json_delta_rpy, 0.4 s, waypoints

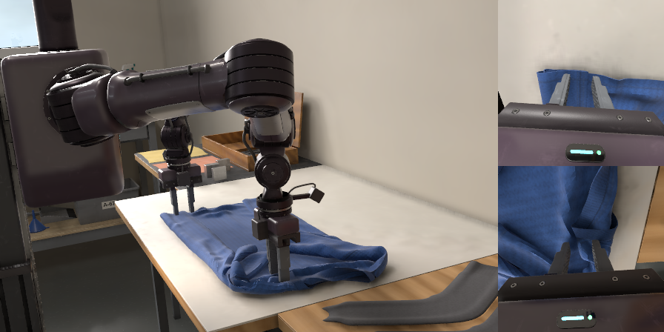R 396 -187 848, 0 0 -100, 4 -100 0, 34. L 337 357 841, 0 0 -100, 100 4 0, 34. Base. Camera 11 -1168 1307, 32 92 -22, 94 -34 -8

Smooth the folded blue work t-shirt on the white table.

{"right": {"position": {"x": 0.0, "y": 0.0, "z": -10.0}, "rotation": {"roll": -0.3, "pitch": -0.5, "yaw": -0.4}}, "left": {"position": {"x": 0.0, "y": 0.0, "z": -6.0}, "rotation": {"roll": 0.0, "pitch": -0.1, "yaw": 0.0}}, "base": {"forward": 0.1, "left": 0.1, "turn_left": 0.0}}
